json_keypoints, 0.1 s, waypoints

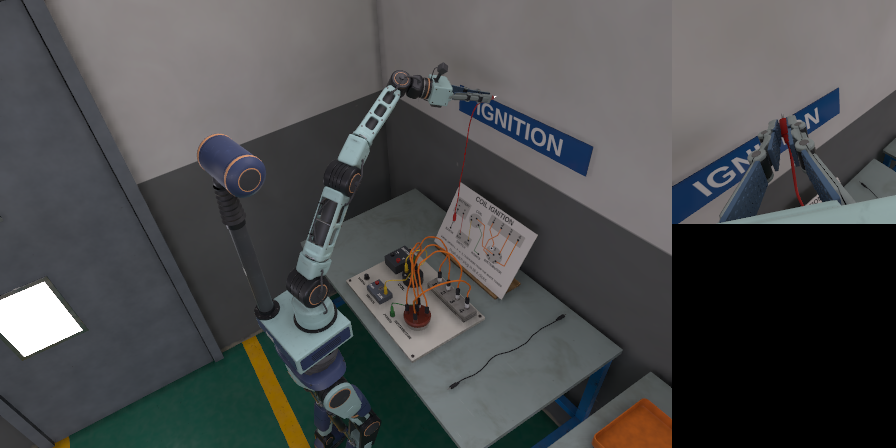R 761 -59 787, 78 -56 -29, -58 -81 0, 11. Base. Camera -394 -944 1518, 39 66 -65, 78 -60 -14
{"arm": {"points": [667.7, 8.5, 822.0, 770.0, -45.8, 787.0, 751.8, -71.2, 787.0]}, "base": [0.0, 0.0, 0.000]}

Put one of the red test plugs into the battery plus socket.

{"arm": {"points": [664.8, 135.7, 801.9, 764.3, 77.7, 767.0, 752.8, 61.4, 766.9]}, "base": [-0.1, -0.4, 0.000]}
